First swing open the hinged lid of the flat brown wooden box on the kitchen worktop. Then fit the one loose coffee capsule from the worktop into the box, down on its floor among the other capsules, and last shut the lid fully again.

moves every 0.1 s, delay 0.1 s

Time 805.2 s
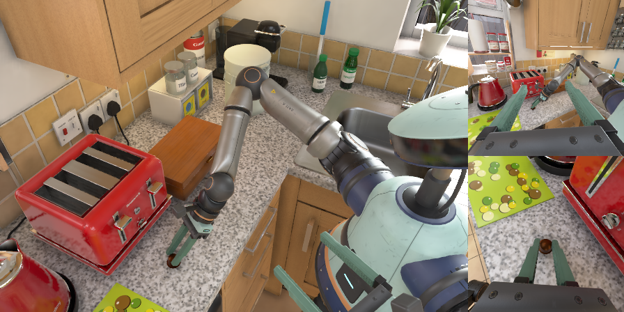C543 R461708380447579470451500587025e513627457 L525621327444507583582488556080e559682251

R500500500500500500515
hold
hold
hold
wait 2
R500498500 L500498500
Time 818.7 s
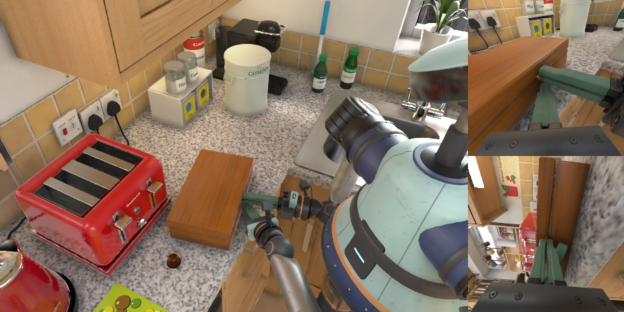C543 R508699424403499524499600500004e601666463 L511709425470536589595500532000e546673303

hold
R504491497500499505500 L494509499
R504490497 L493510498
R504488497501499506500 L492511498
R505487497501499507500 L491512497
hold
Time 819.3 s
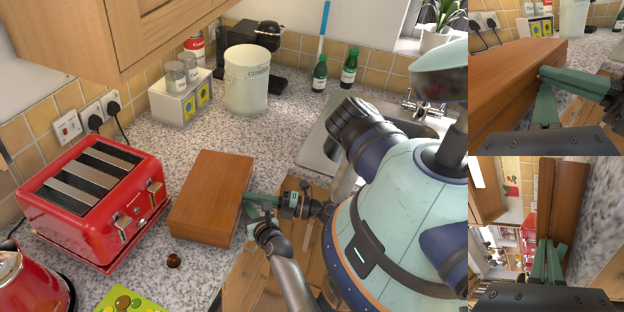C543 R508698425403497524498600501004e600666463 L511708425471534589595500531000e546673304

L491513496
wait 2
R504488496 L490514496
L490514495
R505487497 L489514495
R505487497501499507500 L489515495
hold
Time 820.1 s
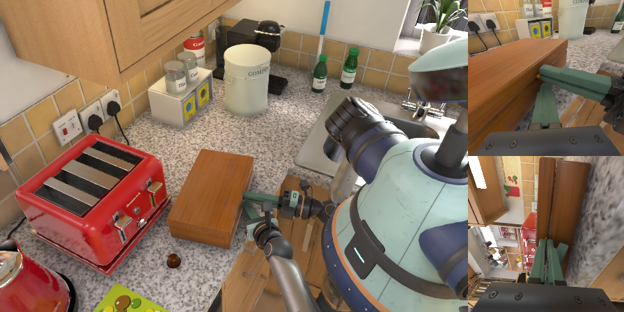C543 R508698425403497523497600501004e600665463 L511708425471533590595500530000e546673304

hold
hold
R506486497 L487516494
L486516494
R506486498
R504495499501501503500
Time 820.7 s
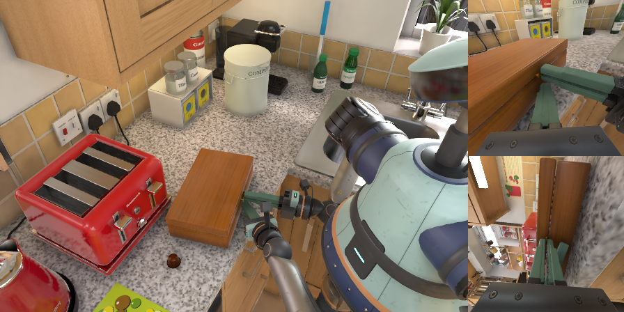C543 R509695424403492523492600501000e601665464 L508712423469536588595501533000e545672305

hold
R500501500
hold
R500500500 L500500500500500500500
hold
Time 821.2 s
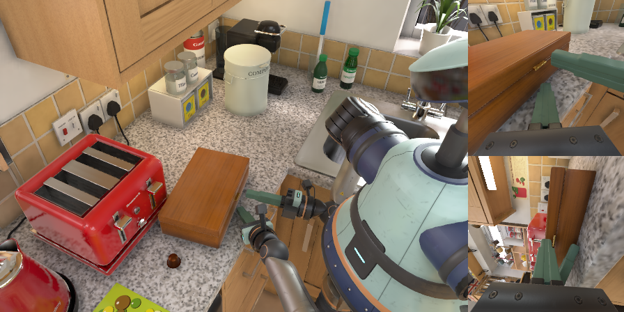C543 R510695424403491524491600502000e601665463 L508713424469537588594500533000e545672305

R500501500 L501499498
R500507500 L503497494500501500500
R500513500 L505496489500502500500e500501486
R499516500500500499500 L507496485501502500500e503503482
R498515500 L509497485501502500500e504503481
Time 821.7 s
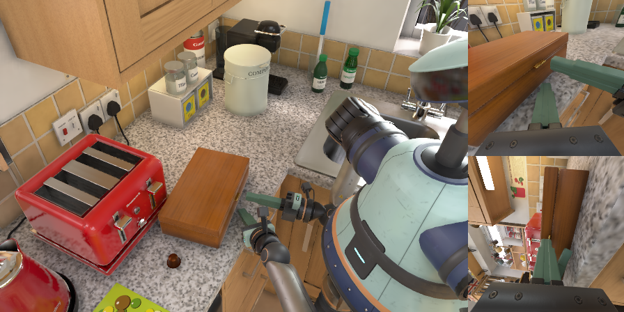C543 R509699424403491523492600502000e600667462 L510711420471537588595500531000e546672299

R495514501 L511498485500503500500e504503482
R492511502500499499500 L511499486500503500500e506504483
R490505503 L510500488501502500500e506504485
R490501504 L509500490501502500500e505503488
R491499503
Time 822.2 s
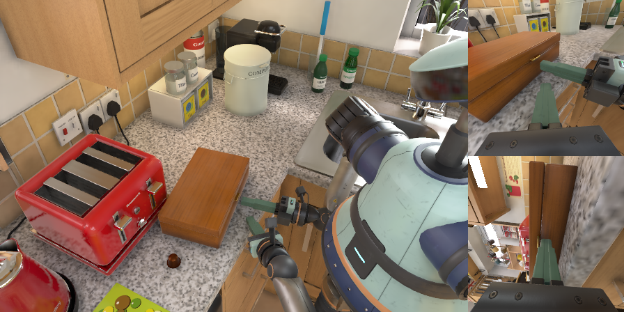C543 R505704426403492523493600502000e598670461 L515711412475536590596500527000e549675291

R493497502 L501500499
R496495501
R499494500500500499500
R501496500
hold
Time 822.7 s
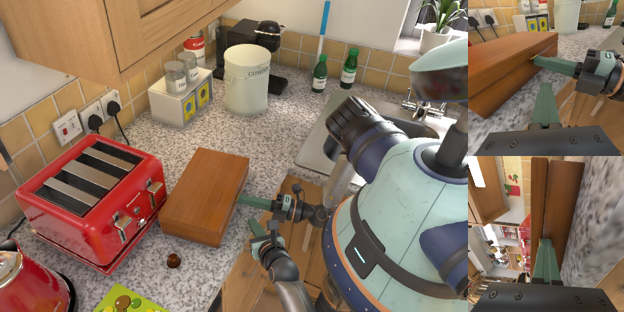C543 R503702426403494523494600502000e597669462 L515711412475536590596500527000e549675291

hold
R504498498
R508498496
R510498495
R509498496
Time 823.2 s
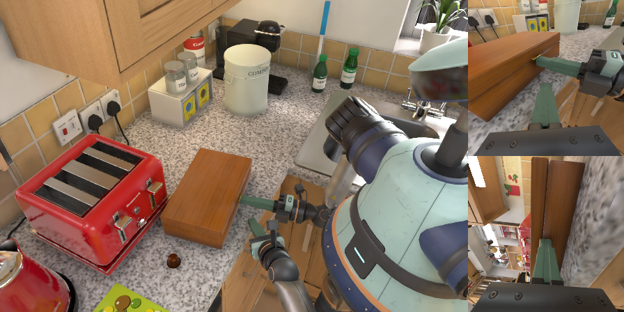C543 R506702425403494523494600502000e599668462 L515711412475536590596500527000e549675291

R506499498
Le496496500
R501499499
R504499498 L501499504
R508498496 L502500508
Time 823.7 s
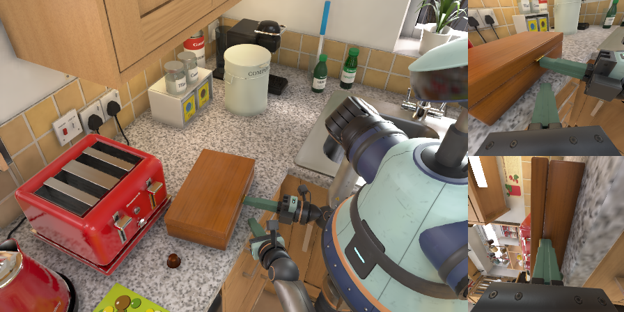C543 R508702424403494523494600502000e600668461 L516711413475536590596500527000e548674291

R510498495 L503500513
R509499496 L503500516
R506499498 L501501514
R502499499 L500501511
L498500507
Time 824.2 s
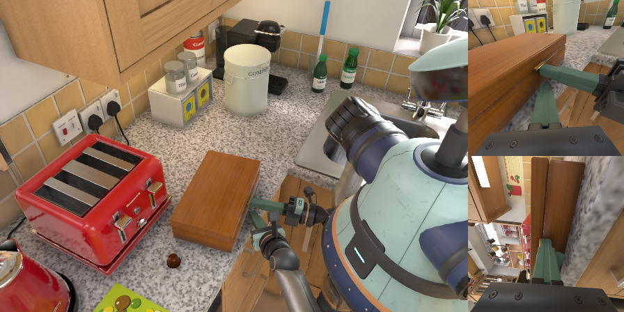C543 R512702422403494523494600502000e602668461 L516711420475536590596500527000e548675298

L497501504
L497501501
hold
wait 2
R500498500500500501500 L499501500
R501498500 L498502499
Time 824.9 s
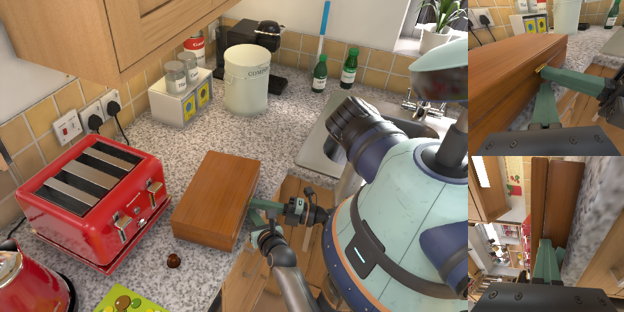C543 R512702422403494523494600502000e602668460 L515711421475536590596500527000e548675299

R501497499 L498503499
R502497499501500502500 L497504498
R502496499
hold
hold
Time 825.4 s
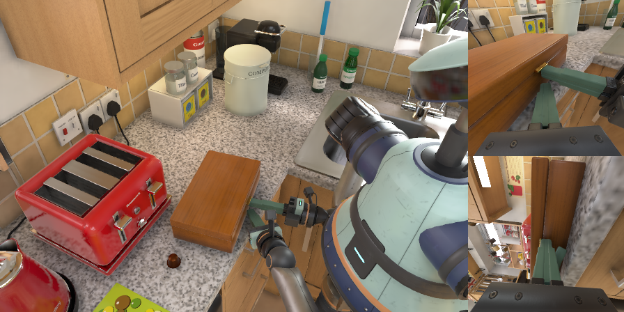C543 R512702422403493523493600503000e602668460 L515711421476535591597500526000e547674299

hold
R502496499 L496505498
R503495499500500502500 L494507497e501502501
R503493499500500503500 L493508497e501502502
R504492499 L492509496e500500502
L492509496
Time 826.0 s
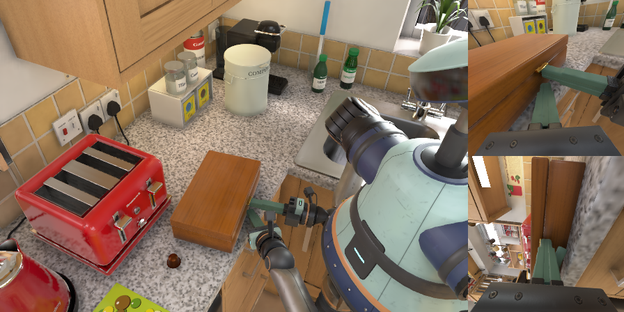C543 R512702422403493523494600502000e602668460 L515712421477534591597500525000e547674299

hold
hold
R505492498501500504500 L491511495
R505491498 L490513495
R505490498501500505500 L489514495
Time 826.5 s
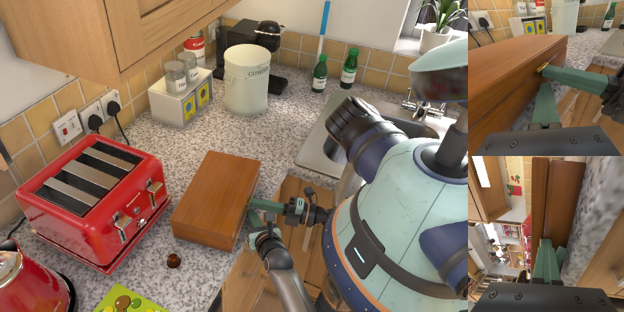C543 R512702422403494523494600502000e602668460 L515712421477533592597500524000e547674299

R505489498 L488515495
L488515494
R506489497
hold
hold
R506487497501500506500 L487517494
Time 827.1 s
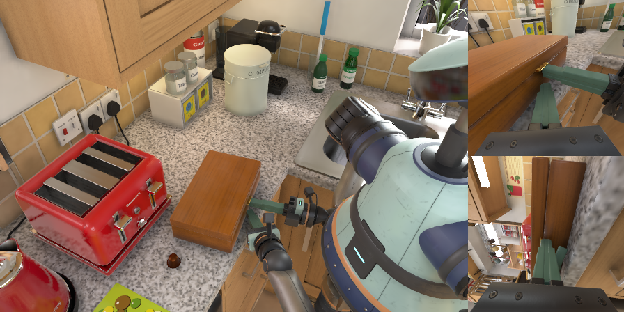C543 R512702422403494523494600502000e602668460 L514712421478532592597500524000e546673299

L486518493
R506487496 L486519493
R507487497502499506500
hold
hold
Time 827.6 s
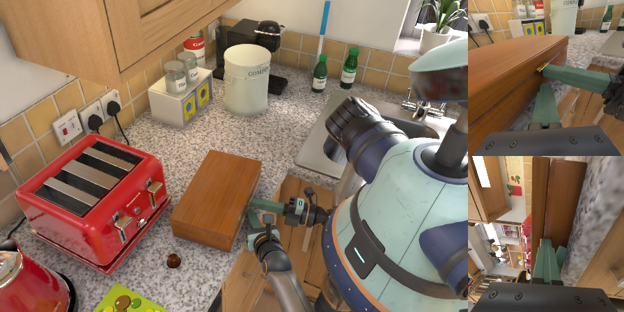C543 R512702422403494523494600503000e602668460 L514712421478531593597500523000e546673300

R507486496501500507500 L485519493
R507485496 L484520493
R507485496501499507500
hold
hold
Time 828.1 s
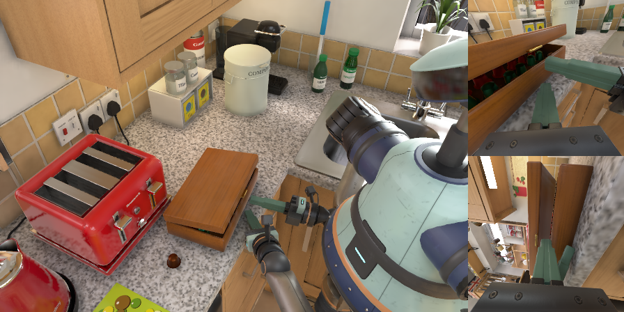C543 R514697421403488523489599503000e602667460 L514713421478531592597499524000e545671301

hold
hold
hold
R497501501
R495502502
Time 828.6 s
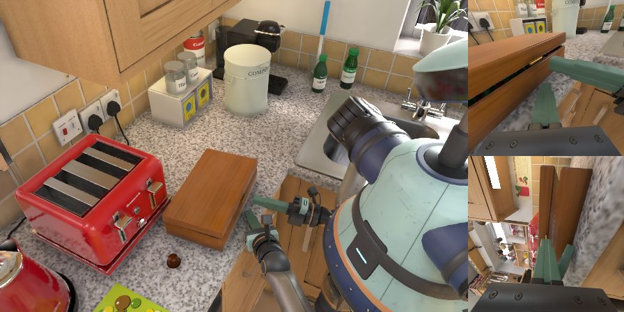C543 R514698421403487522487599504000e602668460 L514713421478531592597499524000e545671300

hold
hold
hold
R498501501500500500520 L491514495
R497501501500500499500 L495510496
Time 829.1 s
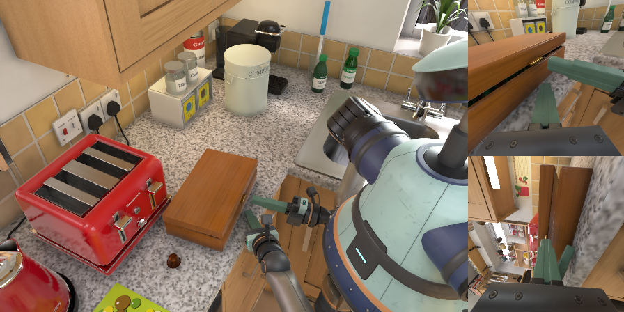C543 R513698421403487522487599504000e602668460 L513713421477532592597499524000e545672300

R494500500499502496500 L499505496
R492498499497503492500 L503500496e507507495
R490498499496503490500 L506494488e506505487
R489499500497503491500 L508488481
R489500502498503494500 L507485476
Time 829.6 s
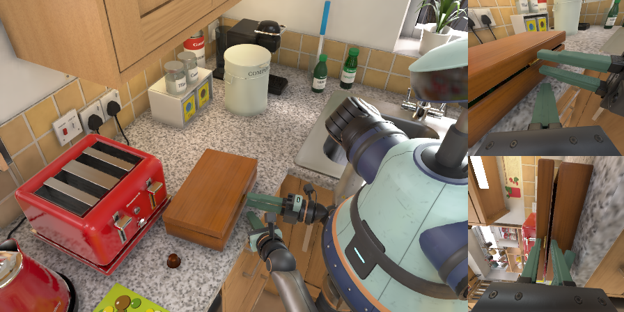C543 R509698422404501527500600500020e603668459 L516710416475536590596500527000e549675294

R490501503499502497480 L507484474
R494501502 L506485478
L505488483
L503494490
hold
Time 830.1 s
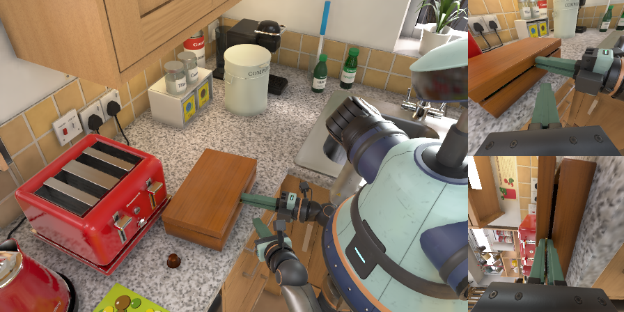C543 R506697422404503529503600499004e603669458 L518703406475536590596500527000e551675283

hold
hold
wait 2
R502499504499500498500 L498497492499498500500
R505496509 L497494482498495499500
R509496515499502499500 L495491471497492498500e514505479
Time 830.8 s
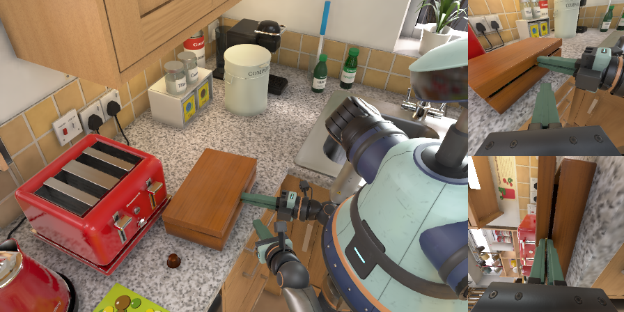C543 R507697424404505528505600498004e603666461 L518702402472537588595500530000e553676280

R512497519500504500500 L494488465497490498500e516503476
R516498525500507501500 L493487462497489498500
R518499528500509501500 L492487462497489498500
R519500530500511500500 L492488462497490498500
R517500531500511500500 L492488462497490498500
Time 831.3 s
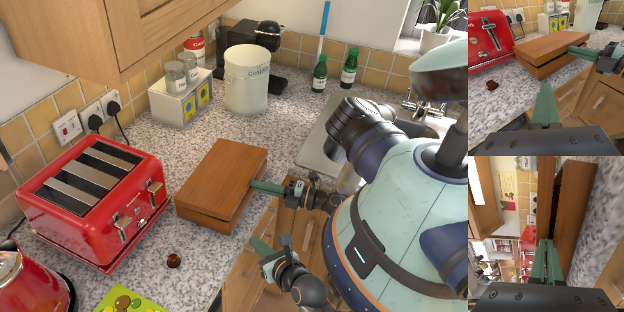C543 R516696437408506539505600497004e608658464 L514695382457544579588498548000e562676267

R512500533500511501500e504488504 L492487462497489498500e510493478
R506500533500509501500e489490515 L492487462496489498500e509491480
R495500531500506501500e475490523 L492487462496489497500e509492481
R485500528e468490525 L493487462497489497500e510490481
R477500522e473494518 L495487462497490498500
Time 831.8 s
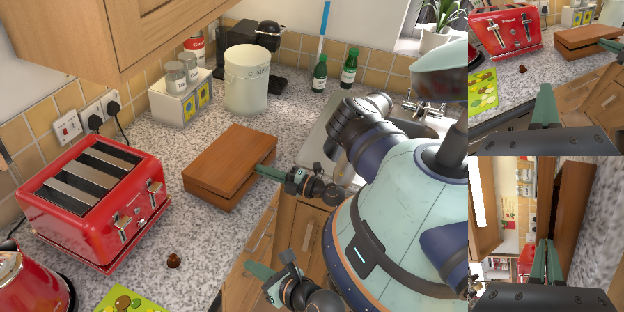C543 R516696454414506551504600497004e600652472 L509688361445551566576498565000e568672256

R472499517e479498511 L496486461497490498500
R469499512 L497486461497490498500
R469500510 L498486464497490498500
R469500510 L500488470497492498500
R470500510500499500500 L501491478498494499500
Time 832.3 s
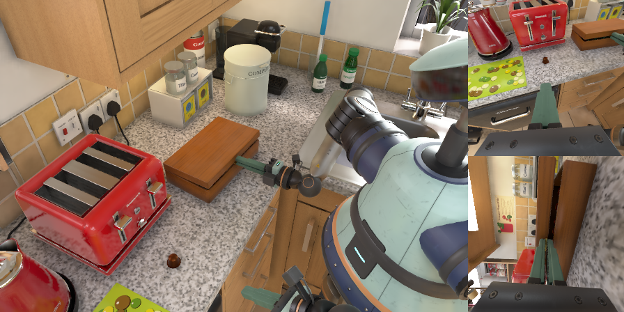C543 R500696461414505551504600497004e590653476 L508681341436557552563499578000e573664246

R472499509500498500500 L500495488
R477500507
R483500505e488502503
R488500504
hold
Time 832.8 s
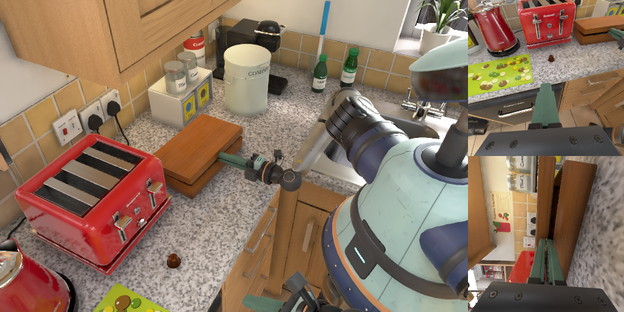C543 R489696465413506550505600497004e583654478 L508679338435557550561500579000e575663245

R498499500
hold
hold
R500495500497500495500
R500490499493500489500e506480507
R498485499492500487500e518485501
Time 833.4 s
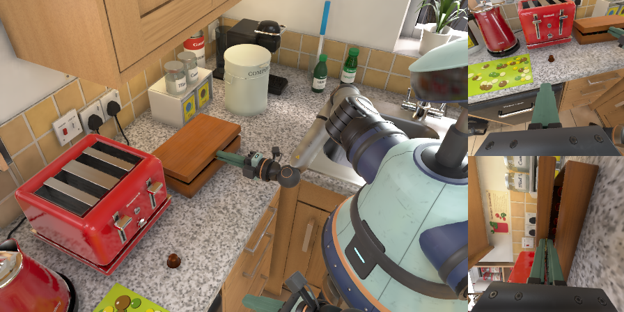C543 R488694465414515549512599492004e584650479 L508679338435557550561500579000e575663245

R496481499492500487500e528498492
R492476501491500486500e523501492
R489473502490500486500e506497499
R485473504490499485500e491495505
R483472505491499485500e480497508 L500500500
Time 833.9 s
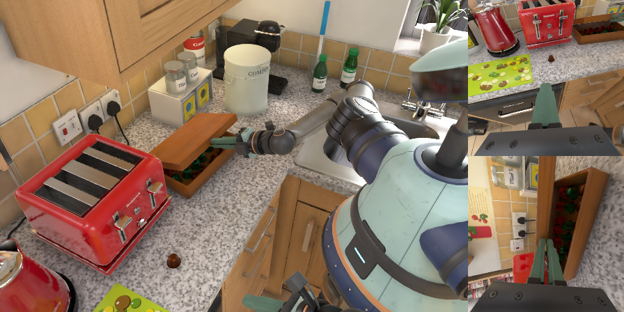C543 R484680467422545544538589475004e590647478 L508679338435557550561500579000e574663245

R481471507492500487500e472505506
R478470509493499488514e464511504
R474472513494499489500e458510504
R473474515495499490500e456501505
R473476517497500494500
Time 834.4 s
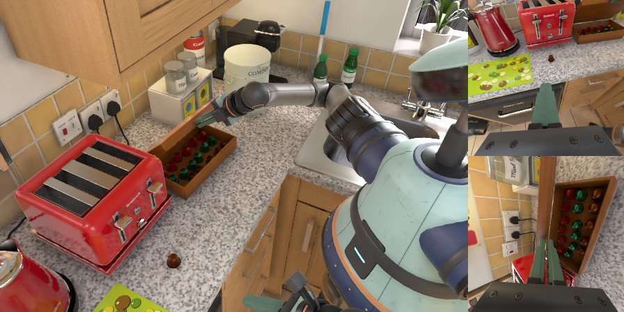C543 R471666473435568535557573463004e570650481 L508679338435557550561500579000e575663245

R471478519499500498500
R470484520
R469490520
R471496519
R474501517
